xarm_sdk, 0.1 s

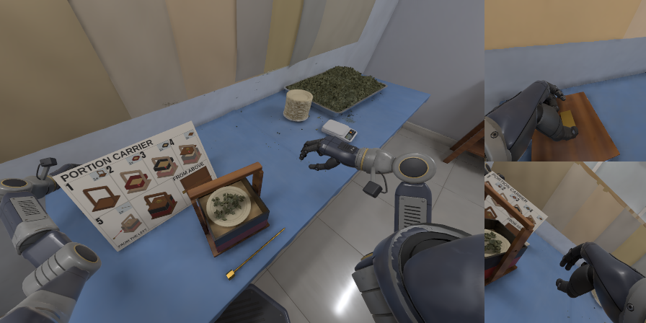R 431 -300 985, 44 30 -85, 69 49 53, 26, tips 15 27 124, 23 67 125, 6 67 125, -10 40 66, -22 39 60. L 659 485 832, 32 -51 -80, -87 -49 -4, 41, tips 15 -8 124, 15 -85 125, 6 -44 74, -10 -40 66, -21 -39 60. Base. Head -12 47. Camera 111 -16 1382, 67 -14 -73, -21 -98 0
right.set_servo_cartesian([431.4, -300.3, 985.1, 147.9, 0.0, 125.0])
right.set_gripper_position(227)
right.move_thumb(15.1, 26.5, 124.1)
right.move_index(23.4, 67.3, 125.3)
right.move_middle(6.0, 67.1, 125.1)
right.move_ring(-10.3, 40.0, 65.6)
right.move_little(-21.6, 38.7, 59.9)
left.set_servo_cartesian([658.6, 485.0, 832.1, -176.8, -36.8, -62.5])
left.set_gripper_position(367)
left.move_thumb(15.1, -8.1, 124.4)
left.move_index(15.2, -85.5, 125.4)
left.move_middle(6.2, -43.6, 74.5)
left.move_ring(-9.7, -40.3, 66.1)
left.move_little(-21.2, -39.0, 59.7)
base.move(0.0, 0.0, 0.0)
head.move(-12.0, 46.9)

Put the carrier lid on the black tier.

right.set_servo_cartesian([431.4, -300.1, 985.1, 147.9, 0.0, 125.0])
right.set_gripper_position(228)
right.move_thumb(14.8, 25.8, 124.1)
right.move_index(23.3, 67.2, 125.1)
right.move_middle(6.0, 67.2, 125.1)
right.move_ring(-10.3, 39.9, 65.6)
right.move_little(-21.4, 38.7, 59.9)
left.set_servo_cartesian([658.6, 485.5, 824.3, -176.8, -36.7, -62.6])
left.set_gripper_position(366)
left.move_thumb(15.0, -7.9, 124.4)
left.move_index(15.3, -85.7, 125.4)
left.move_middle(6.2, -43.7, 74.1)
left.move_ring(-9.9, -40.4, 65.5)
left.move_little(-21.0, -39.3, 59.6)
base.move(-0.1, -0.2, 0.0)
